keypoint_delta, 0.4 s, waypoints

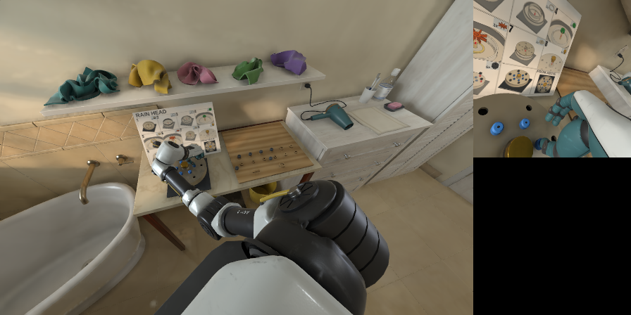R -211 610 532, 4 99 10, 46 -10 88, 27, tips 15 26 124, 24 68 125, 7 68 125, -10 40 66, -21 39 59. Base. Head -47 48. Camera 1559, 0 74 67, 100 0 0

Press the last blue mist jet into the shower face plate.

R519489510500501494503501502t500500500i500500500m500500500r500500500l500500500 B500500500
